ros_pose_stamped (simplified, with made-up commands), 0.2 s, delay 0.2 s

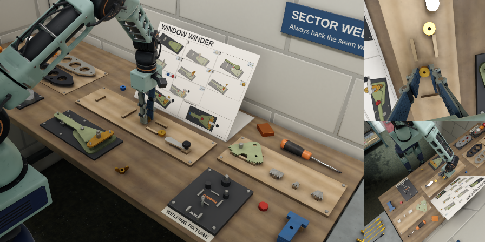R 590 66 34, 0 0 -100, -100 -9 0, 25. Base. Camera -213 -705 798, 65 50 -58, 63 -77 4
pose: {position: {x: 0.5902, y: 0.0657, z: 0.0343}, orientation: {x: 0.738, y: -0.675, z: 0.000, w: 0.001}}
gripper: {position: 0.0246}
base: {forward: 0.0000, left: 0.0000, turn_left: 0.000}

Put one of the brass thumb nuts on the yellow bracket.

pose: {position: {x: 0.5799, y: 0.0665, z: 0.0815}, orientation: {x: 0.767, y: -0.642, z: 0.001, w: 0.001}}
gripper: {position: 0.0159}
